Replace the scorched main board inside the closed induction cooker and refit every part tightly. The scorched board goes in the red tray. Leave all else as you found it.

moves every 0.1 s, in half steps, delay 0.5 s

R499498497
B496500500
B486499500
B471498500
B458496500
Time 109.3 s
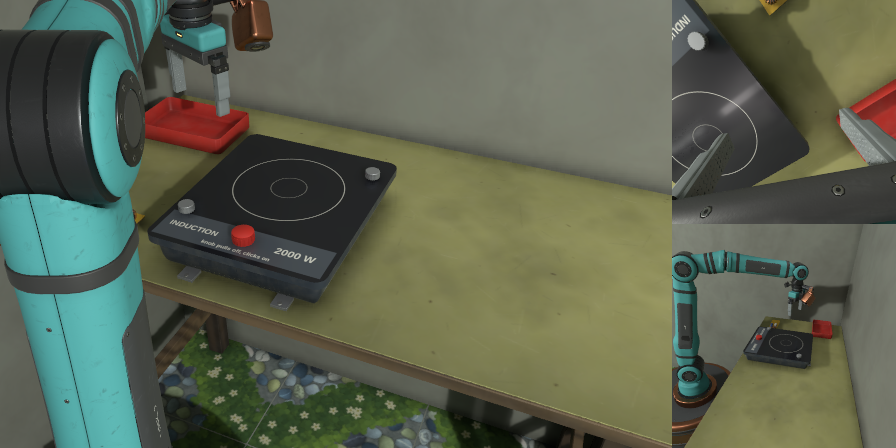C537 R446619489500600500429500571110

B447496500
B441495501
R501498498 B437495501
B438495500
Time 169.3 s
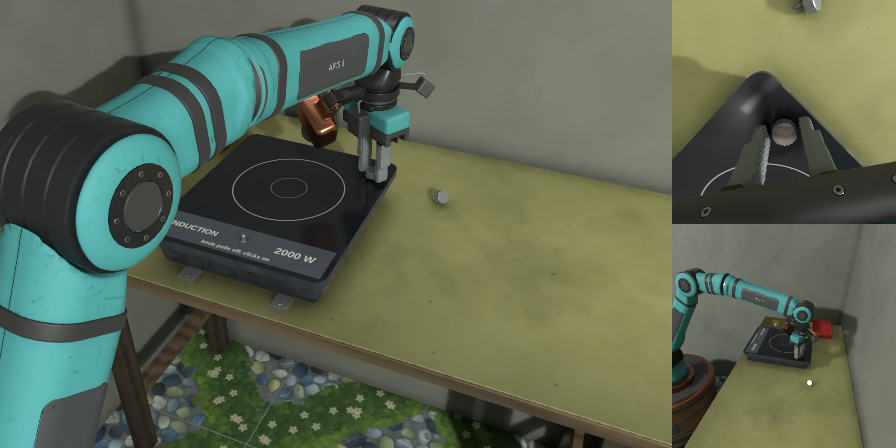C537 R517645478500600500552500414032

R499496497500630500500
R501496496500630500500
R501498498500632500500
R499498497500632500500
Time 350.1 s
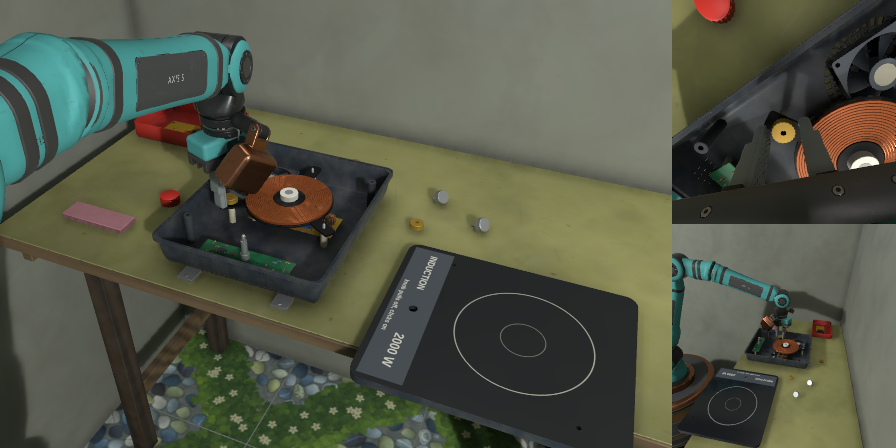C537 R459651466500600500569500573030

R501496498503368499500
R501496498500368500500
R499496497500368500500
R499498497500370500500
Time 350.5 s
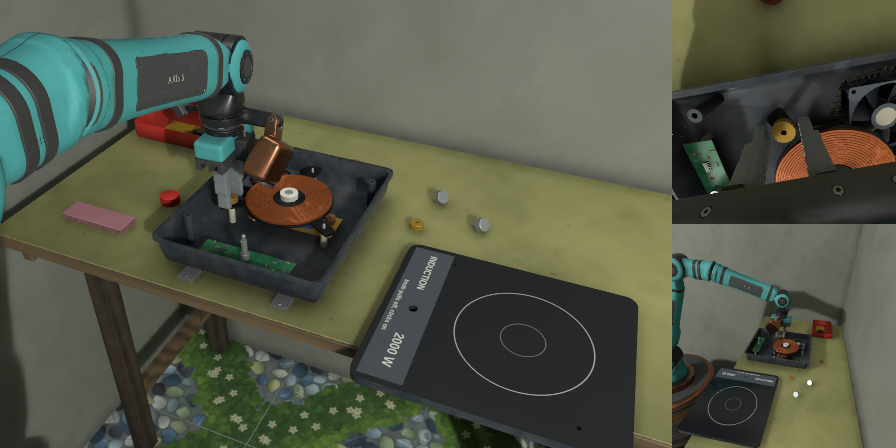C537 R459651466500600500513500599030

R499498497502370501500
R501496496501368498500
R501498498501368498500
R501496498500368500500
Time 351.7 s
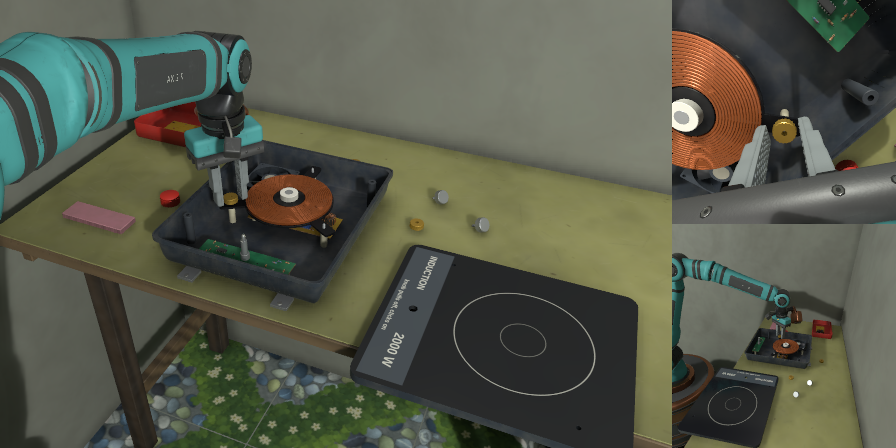C537 R459651466501600500420501440030

R501498498500370500500
R501498498498368499500
R501498498498370499500
R499496497500402500500
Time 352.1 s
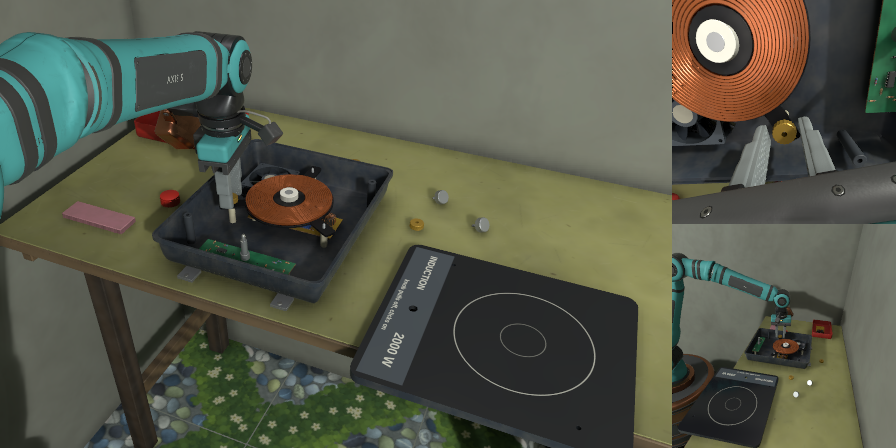C537 R459651466500600501499501400030

R499496497500446500500
hold
hold
hold
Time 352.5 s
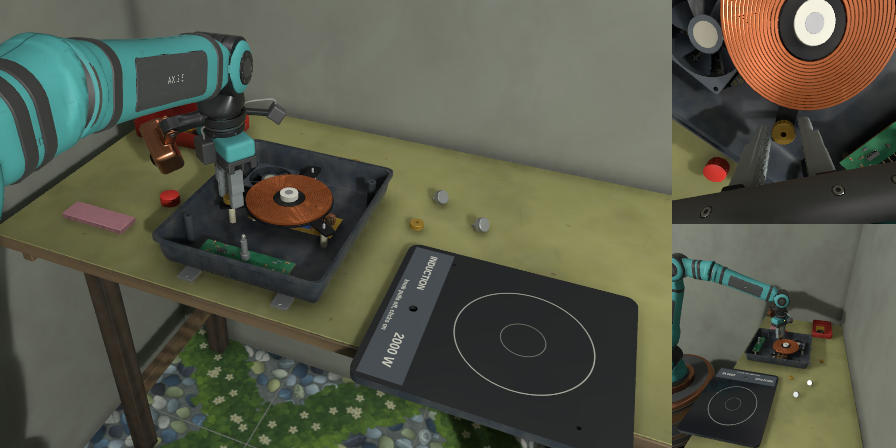C537 R459651466500600501565500424030

R501498498500500500469
hold
hold
hold
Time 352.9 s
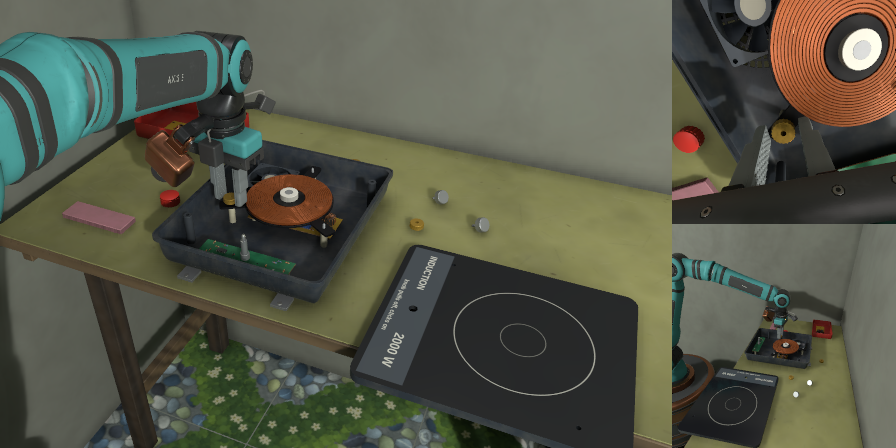C537 R459651466500600500587500450030

R501498496500514500500
R501498496500554500500
R501498496500596500500
R501498496500624500500
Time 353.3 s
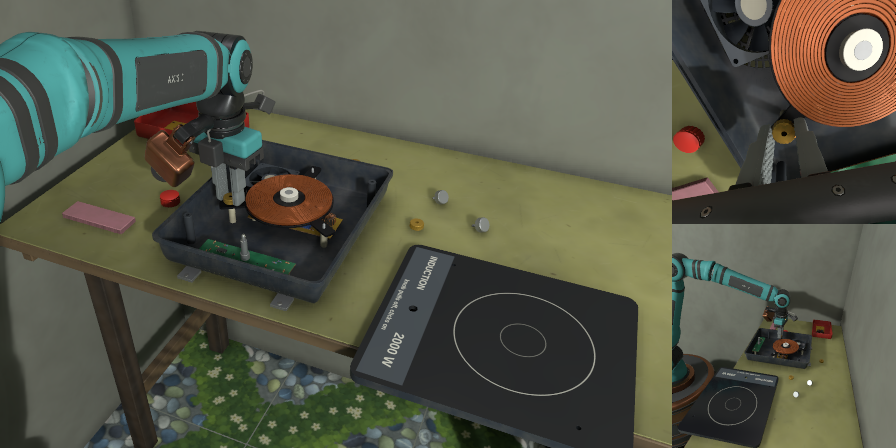C537 R459651466500600500587500450022

R501498498500632500500
R501498498500632500500
R501498498502632501500
R501498498502632501500
R501498498502632501500
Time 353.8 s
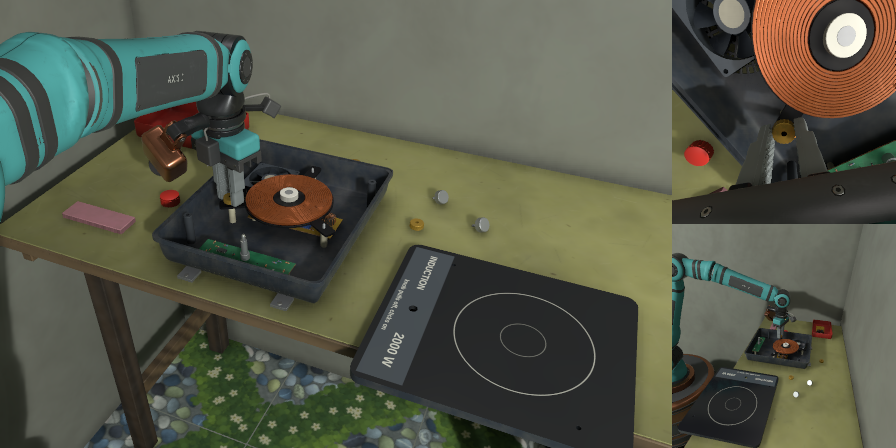C537 R459651466500600500563500422022

R501498498500632500500
R501498498500632500500
R501498498500632500500
R501498498501632498500
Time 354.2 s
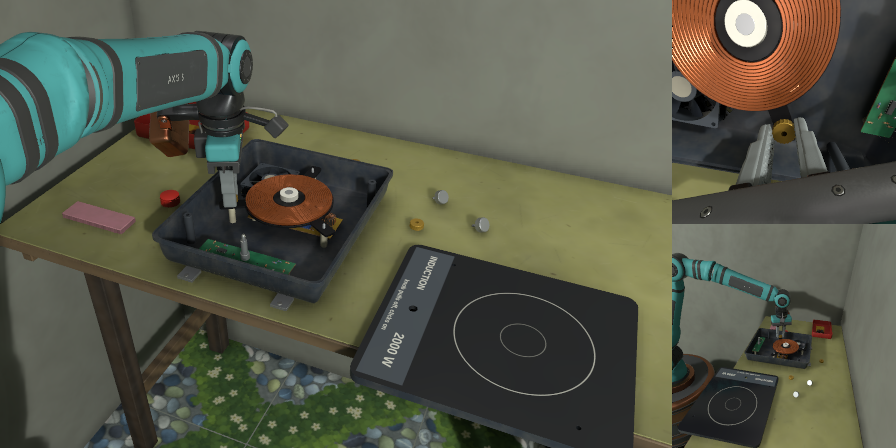C537 R459651466500600500486500401022

R501498498500632500500
R501498498500632500500
R501498498501630498500
R501498498501630498500
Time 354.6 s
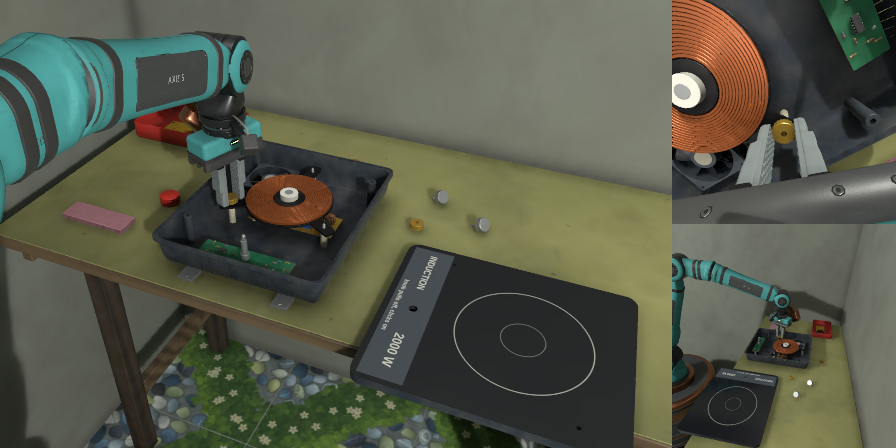C537 R459651466500600500418500443022

R501498498501630498500
R501498498500632500500
R501498498500632500500
R503498499500632500500
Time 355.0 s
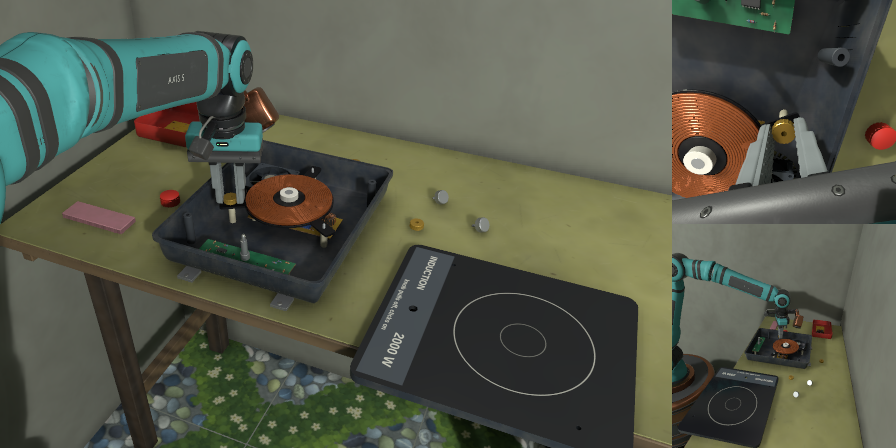C537 R458651466499600500401500511022

R503498499500630500500
R501498498500630500500
R501498496500630500500
R501498496500624500510
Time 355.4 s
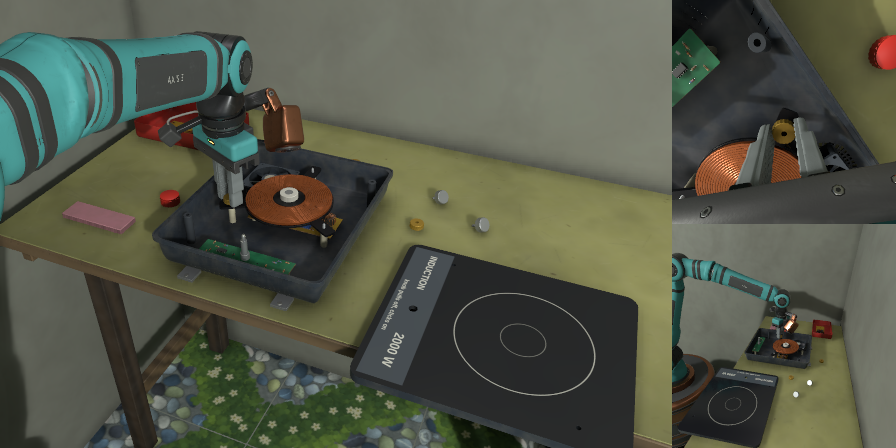C537 R458651466500600500439500579022

R501496496500586500509
R501496498500544500500
hold
R501498498500494500500
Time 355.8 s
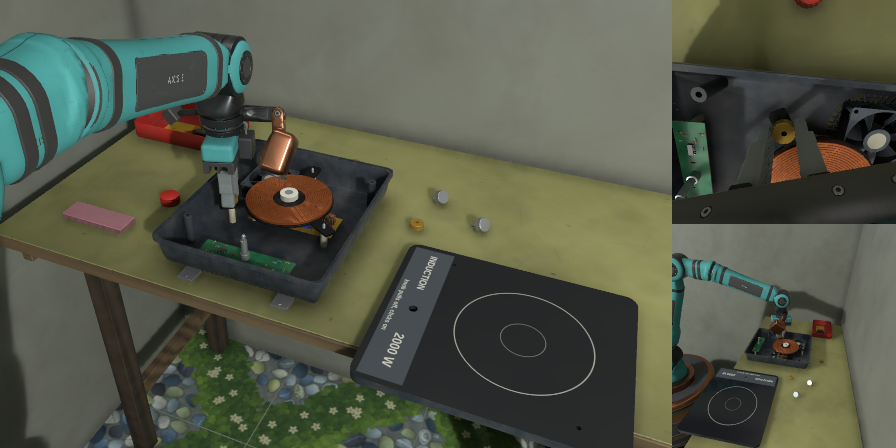C537 R458652466500600500526500597022

R501498498500454500500
R499498497500410500500
R499496497500380500500
R499496497501370498500
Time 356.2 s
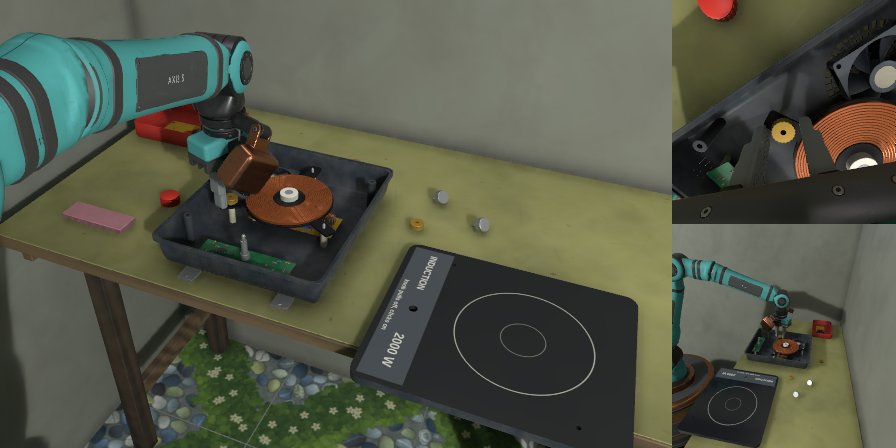C537 R459651466500600501568500573032

R501496496501368498500
R499496497501368498500
R499498497500368500500
R499498497500370500500
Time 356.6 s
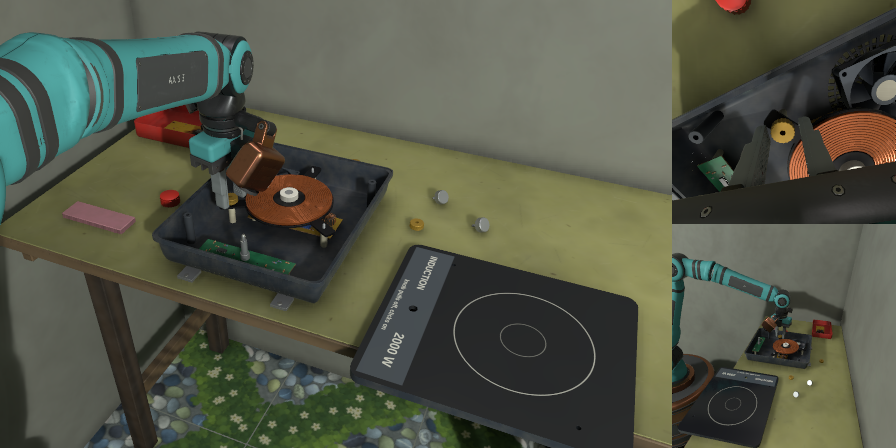C537 R459652466500600500540500591031

R501498496500370500500
R501496496500370500500
R501496498502368501500
R501496498502368501500
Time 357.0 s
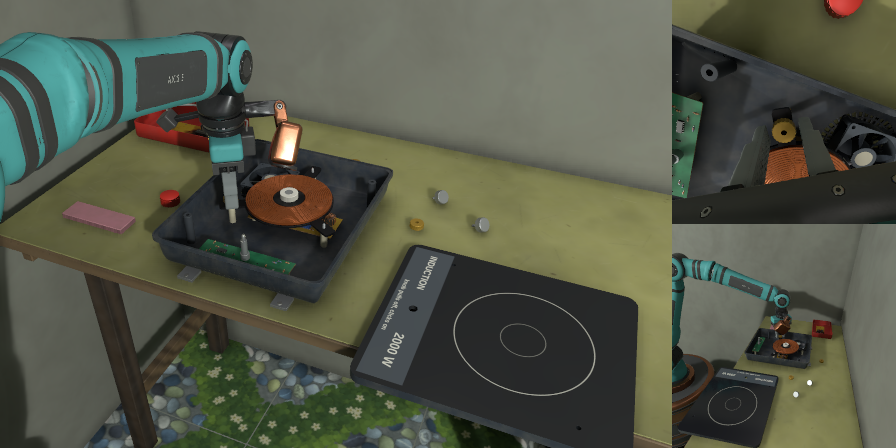C537 R459651466500600500461500592031

R501496498502368501500
R499496497500370500500
R499498497500370500500
R499498497500370500500
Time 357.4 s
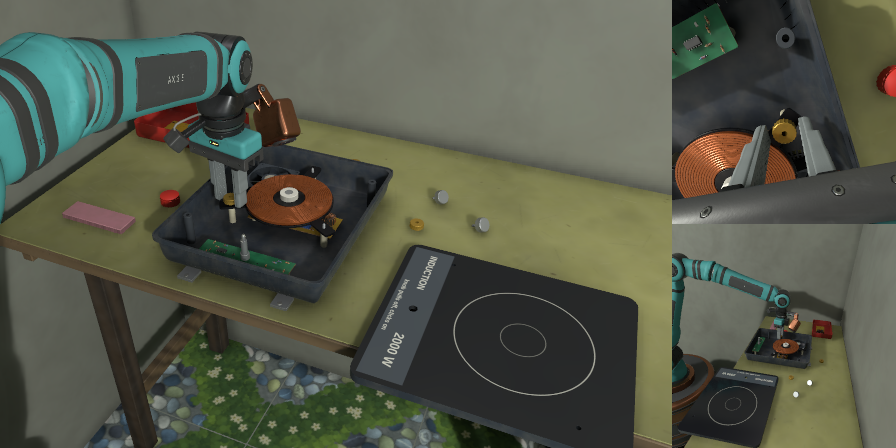C537 R459652466500600500410500544031

R501498498500368500500
R501496498500368500500
R501496498500368500500
R501496498500370500500
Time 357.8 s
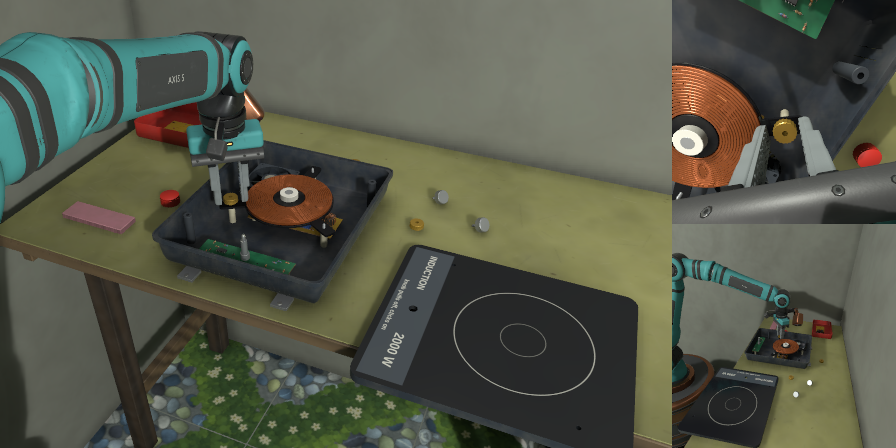C537 R459651466500600500410500456031

R501496496500370500500
R499498497500370500500
R499498497500368500500
R499498497500372500500
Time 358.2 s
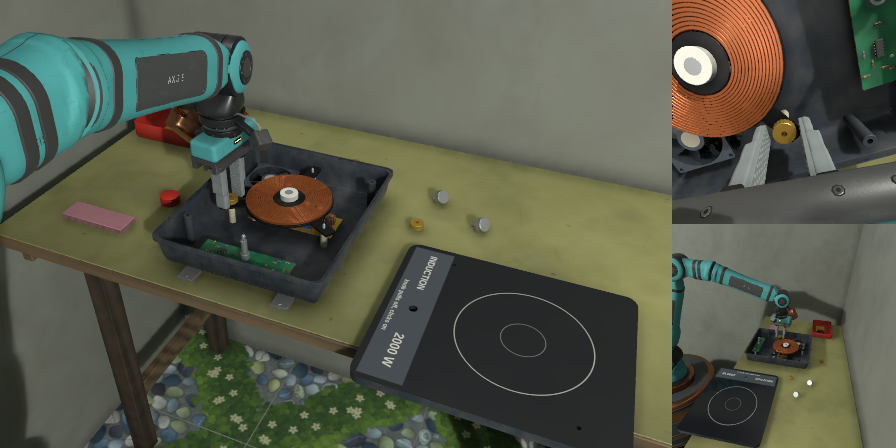C537 R459652466500600500462500408031

R501496498500406500500
R501496498500450500500
hold
hold
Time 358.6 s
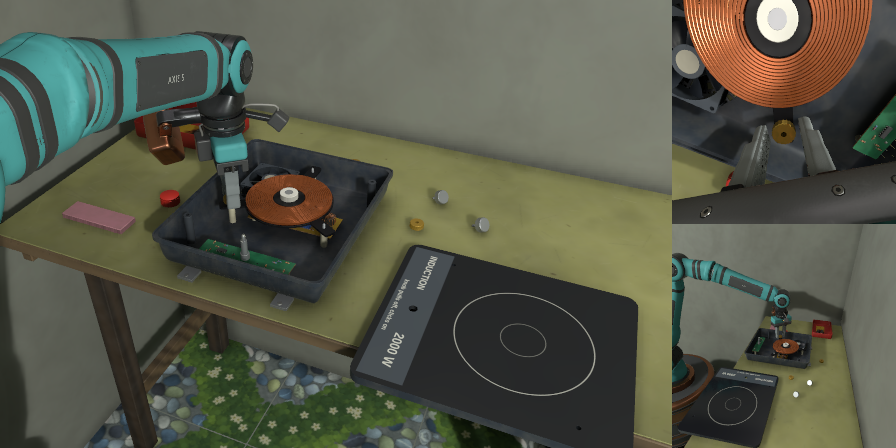C537 R459651466500600500541500409031

hold
R500498496500500500469
hold
hold
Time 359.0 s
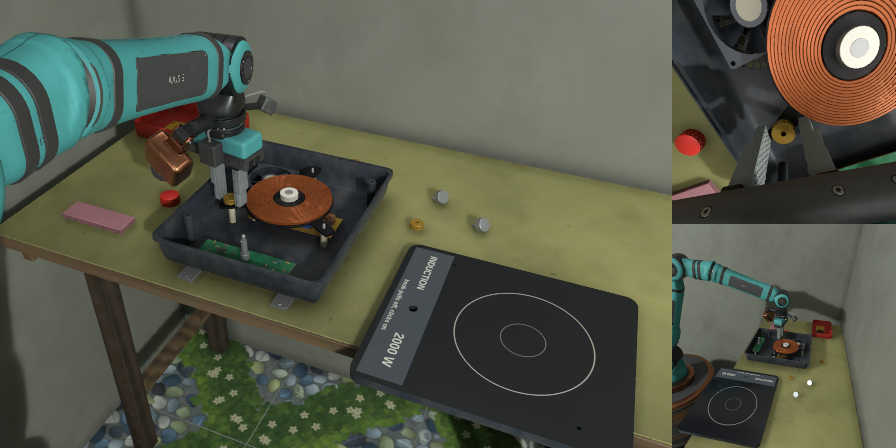C537 R459651466500600500586500449031

hold
R501498496500518500500
R501498496500560500500
R501498496500600500500
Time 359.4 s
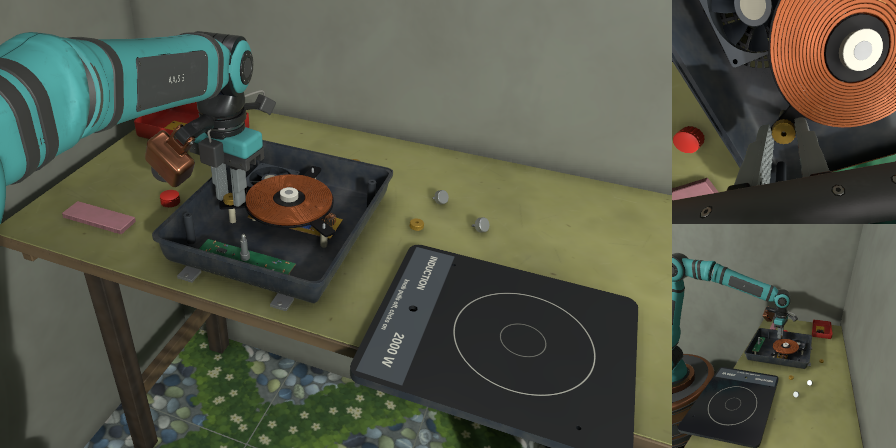C537 R459652467500600500587500450023

R501498496500624500500
R501498496500630500500
R501498498500632500500
R501498498500632500500
R501498498500632500500
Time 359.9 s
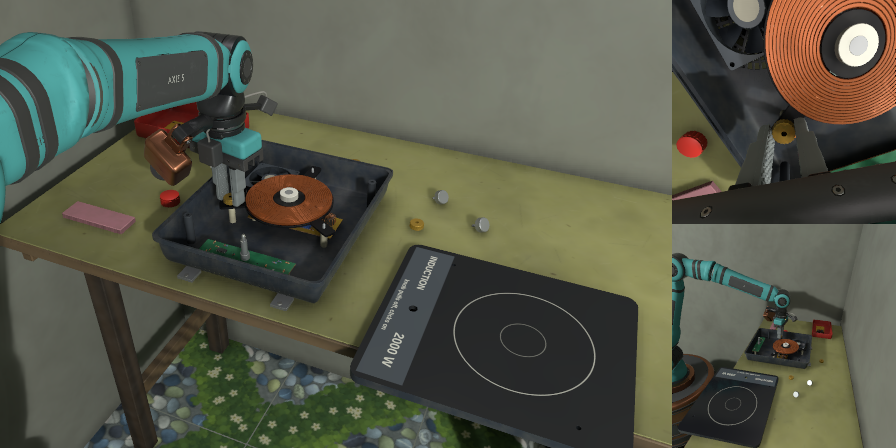C537 R459652467500600500580500440023

R501498498500632500500
R501498498500632500500
R501498498500632500500
R501498498500632500500
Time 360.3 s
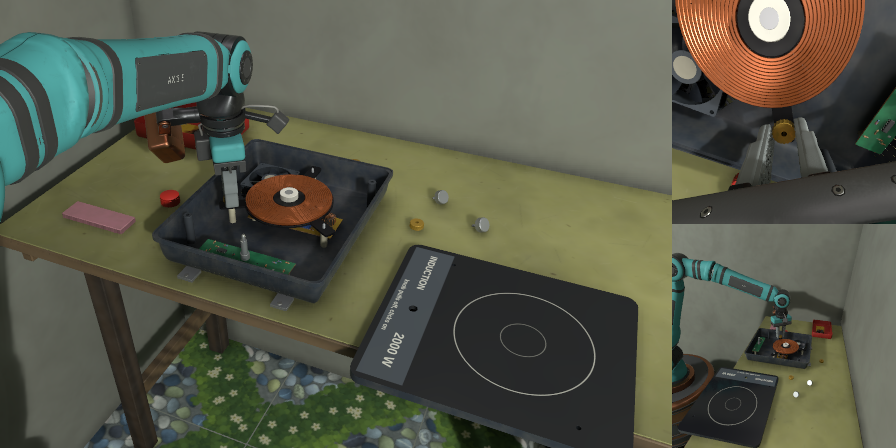C537 R459652466500600500505500400023

R501498498502632501500
R501498498502632501500
R501498498500632500500
R501498498500632500500
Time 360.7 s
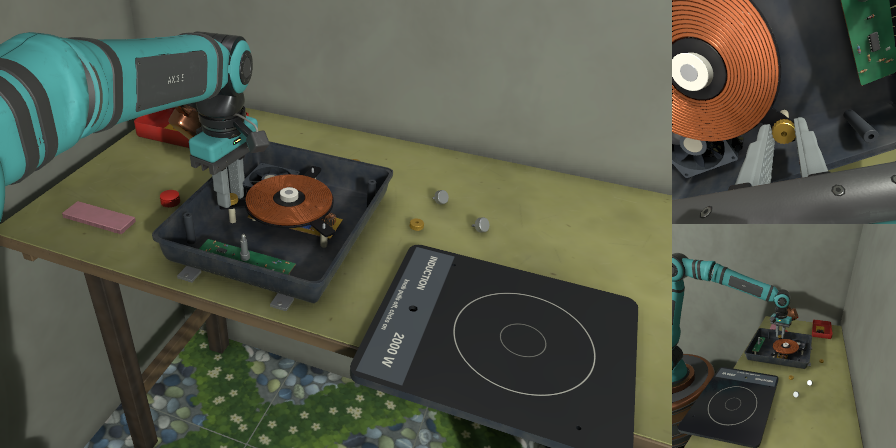C537 R459652466500600500431500428023

R501498498500632500500
R501498498500632500500
R503498499500632500500
R503498499500632500500
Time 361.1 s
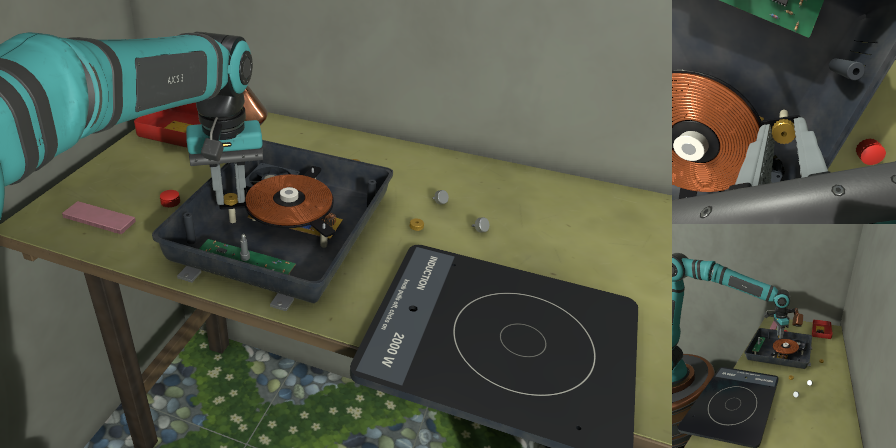C537 R458652466500600500400500501023

R503498499500616500500
R503498499500588500500
R503498499500562500500
R503496499500548500500
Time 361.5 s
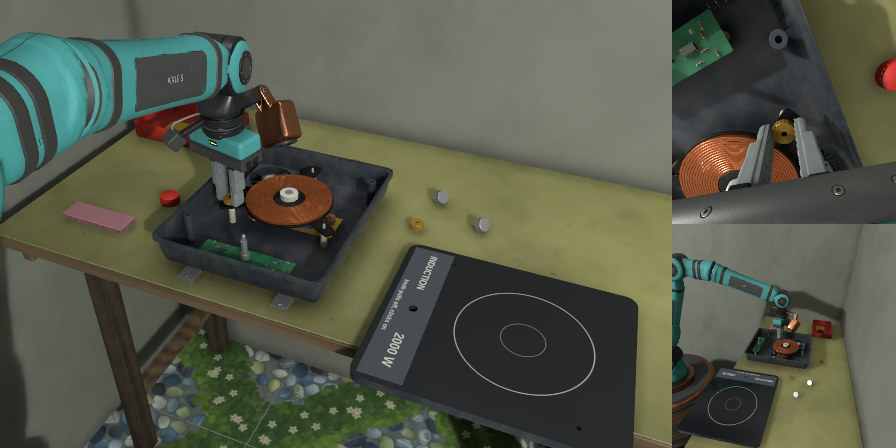C537 R458652466500600500432500573023

R503496497501544498500
R503496497501544498500
R503496497501544498500
R501496496500544500500
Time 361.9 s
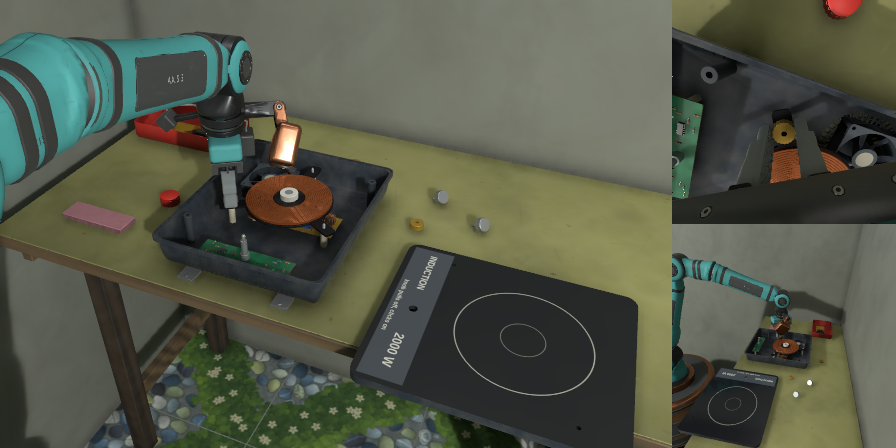C537 R458652466500600500491500600023

R501496496500544500500
R501496496500544500500
R503496497500544500500
R503496497500544500500
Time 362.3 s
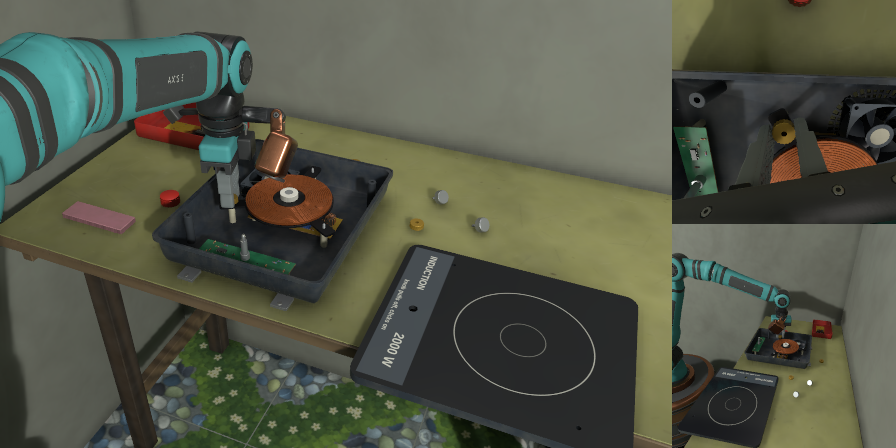C537 R458652466500600500516500599022

R503496497500546500500
R501496496501546498500
R501496498501546498500
R501496498500544500500
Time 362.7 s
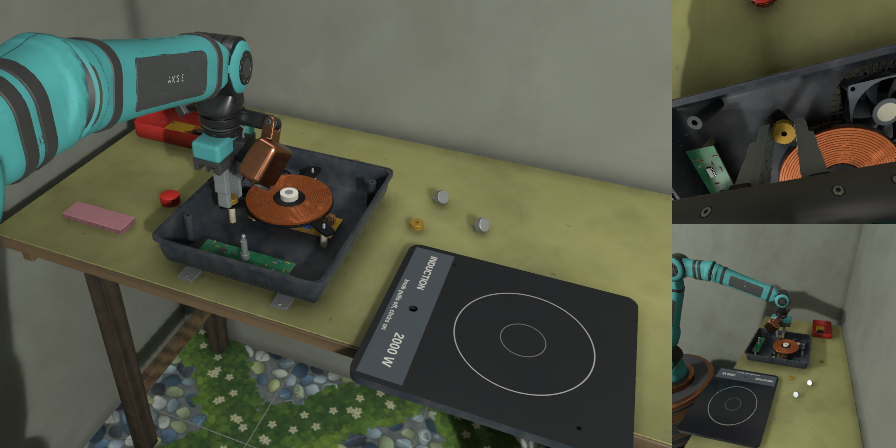C537 R458652466500600500545500589022

R501496498500544500500
R501496498502544501500
R501496498502540501500
R501496498502530501500
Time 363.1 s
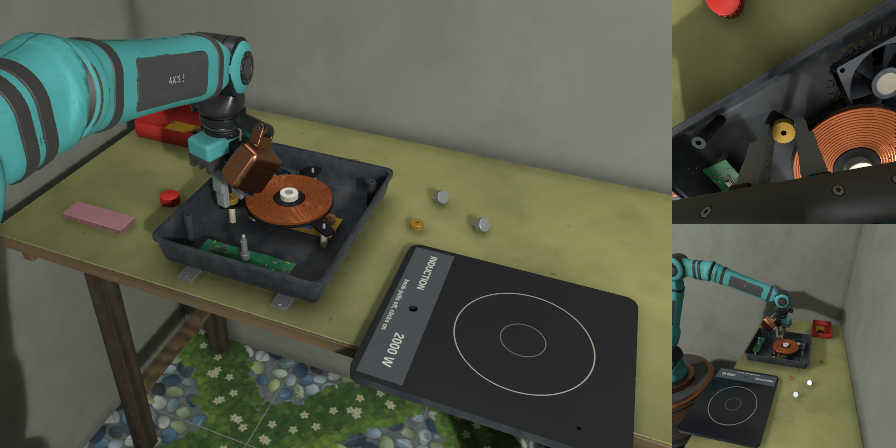C537 R459652466500600500565500576022

R501496498500522500500
R501496498500518500500
R501496498500516500500
R501496498500516500500
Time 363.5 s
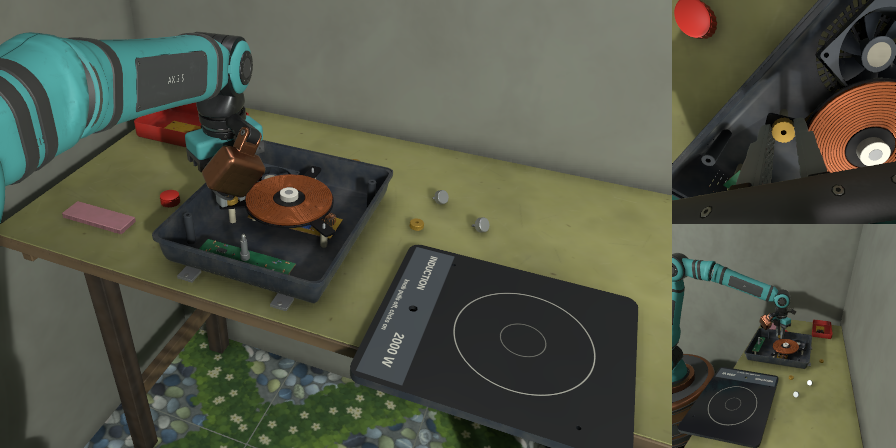C537 R459652466500600500585500553022

R501496498500498500500
hold
hold
hold
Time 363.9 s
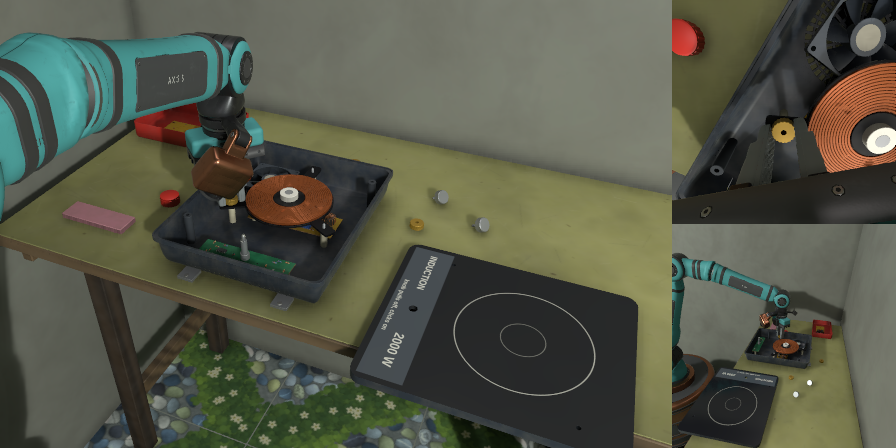C537 R459652466500600500591500542022

hold
R501496498500498500510
hold
hold
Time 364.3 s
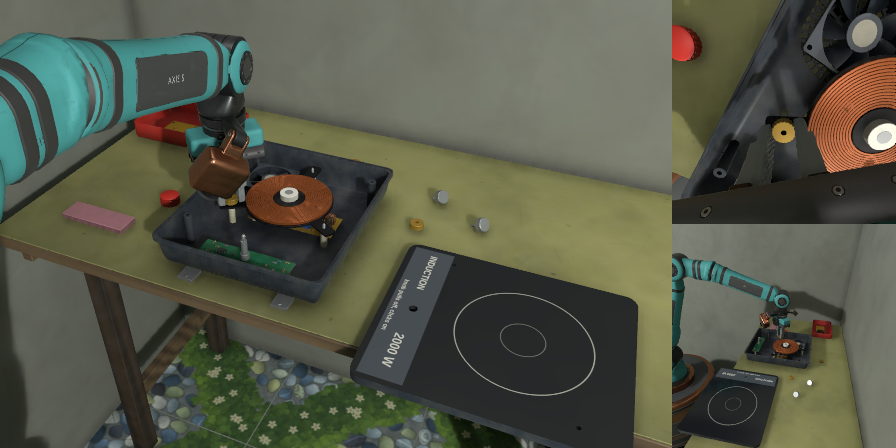C537 R459652466500600500592500540022

R499498497
R499494497
R501478498
R506460502502494501500
R525454519502472501500
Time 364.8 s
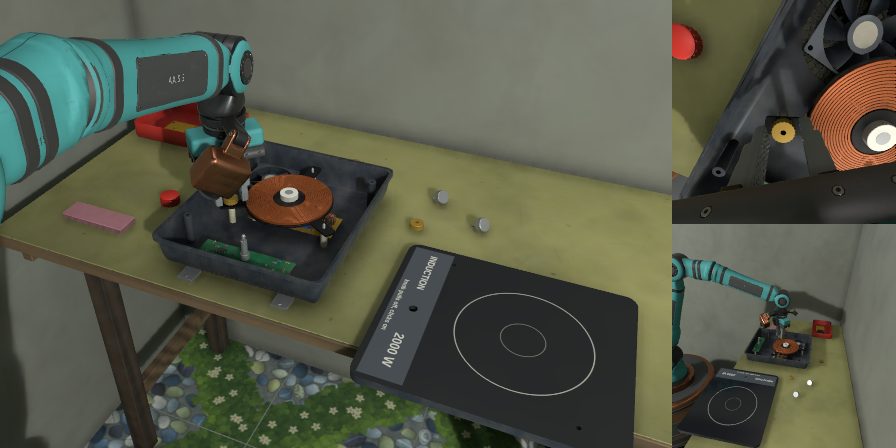C537 R459652466500600500591500541032

R546462540500444500500
R563478558501414498500
R571490565501394498504
R572492563501380498500
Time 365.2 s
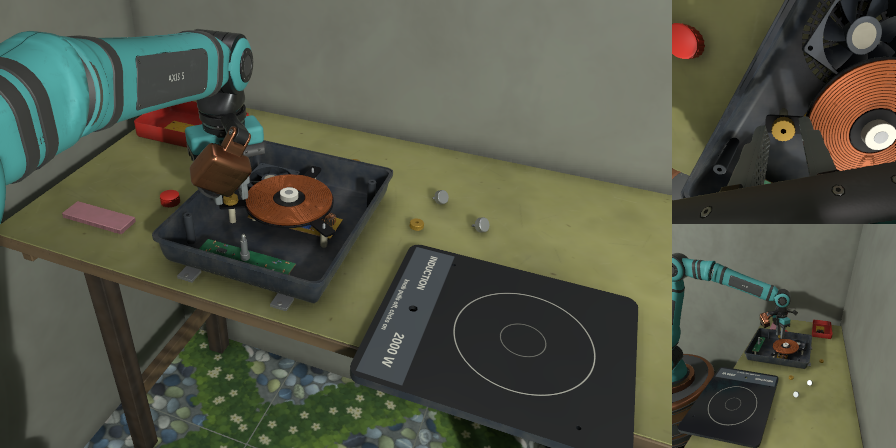C537 R459649467500600500591500542032

R569496560501374498500
R566496556501372498500
R562498555502372501500
R560496554500372500500
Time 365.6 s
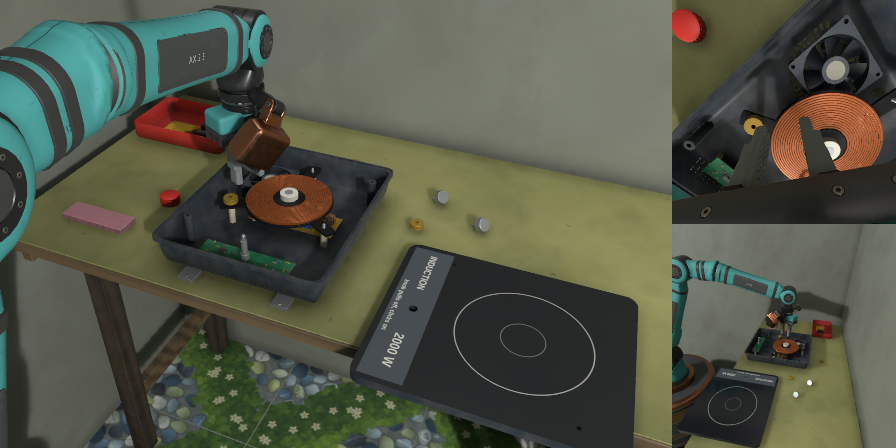C537 R467644474500600500570500572032

R560498554501374498500
R563498553503374499500
R563496553502372501500
R564496556502372501500
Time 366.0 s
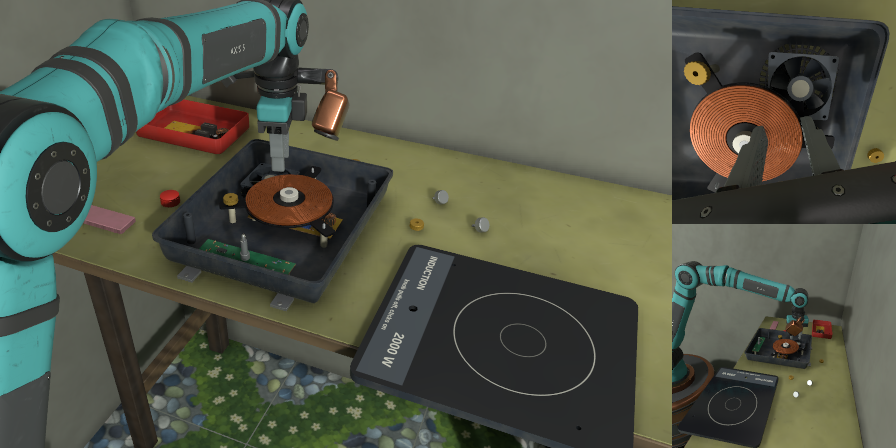C537 R481644486500600500490500599036

R566500561501372498500
R572508563503376499500
R573518566500382500500
R561532552500408500500
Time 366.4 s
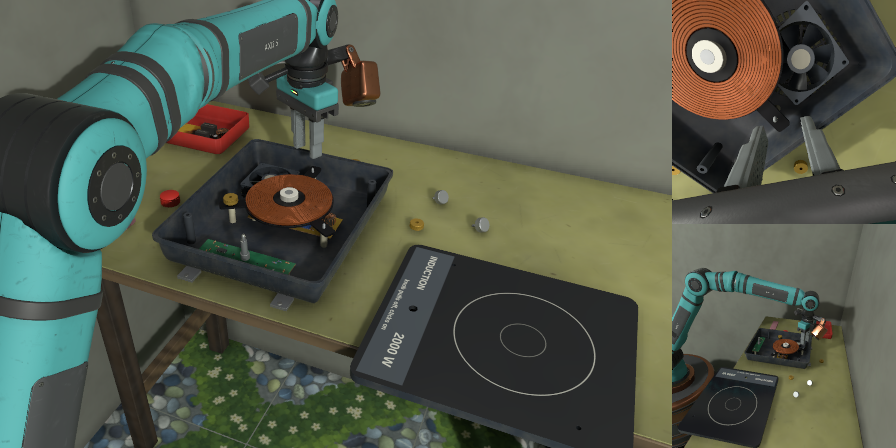C537 R492644496500600500422500563036

R543544537500438500500
R521532517502468501500
hold
R501500498
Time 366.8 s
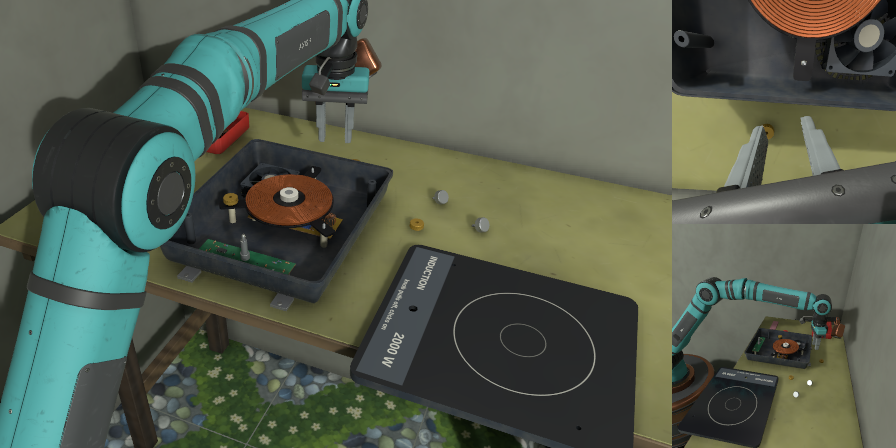C537 R504645508500600500400500490036

hold
hold
R501516496
R503532497501502498500
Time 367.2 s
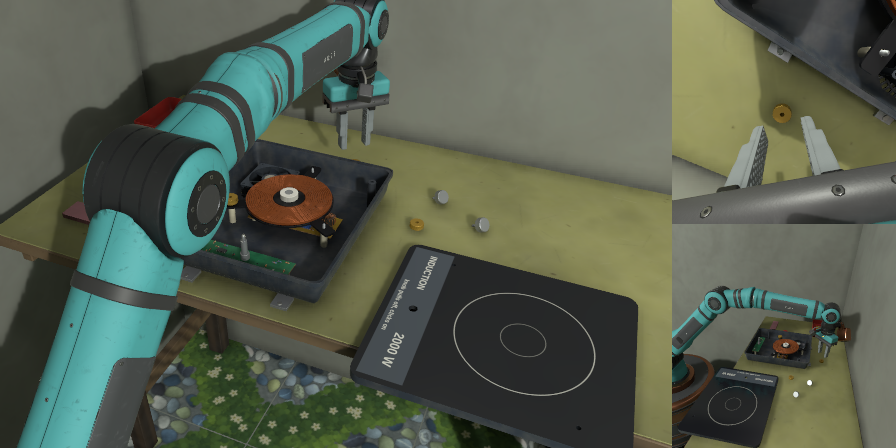C537 R510652513500600500407500462036

R503544497
R501540496500502500500
R500532496
R501522496
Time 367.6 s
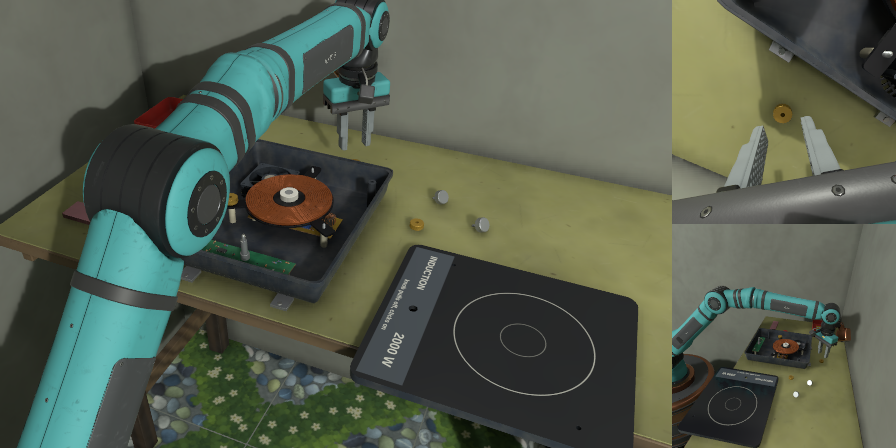C537 R510652513500600500407500462036

R501512498
hold
hold
hold
